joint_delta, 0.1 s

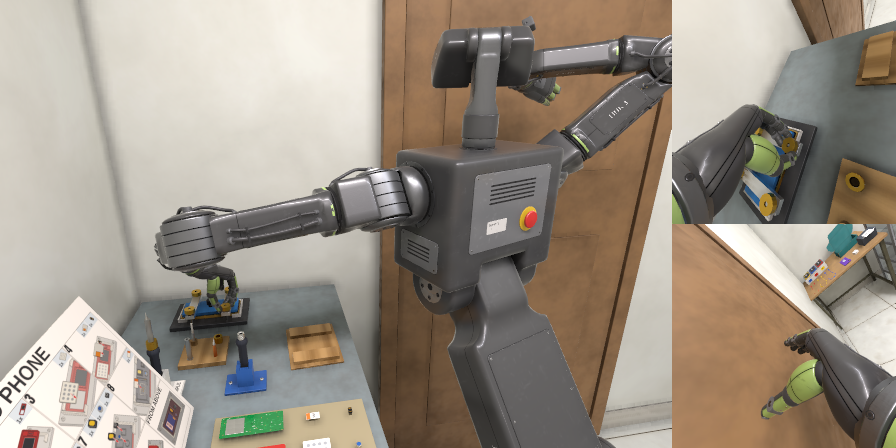R joints 34 144 30 141 -81 115 15, 216 -382 586, 82 -55 -14, -57 -80 -20, 96, tips 15 -12 123, 21 106 124, 4 106 125, -13 107 122, -28 104 102. L joints 61 79 -81 81 127 -56 -79, 423 440 59, 1 0 -100, -46 89 0, 17, tips 18 -31 124, 23 -65 126, 6 -60 124, -10 -41 58, -21 -40 53. Torso joints 434. Base. Camera -529 609 578, 84 -45 -32, -48 -88 -2

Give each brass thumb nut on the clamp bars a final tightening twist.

R501499499500500501499500 L507462513442504400391484t500476491i498515495m500506498r500499499l500499498 B500500500
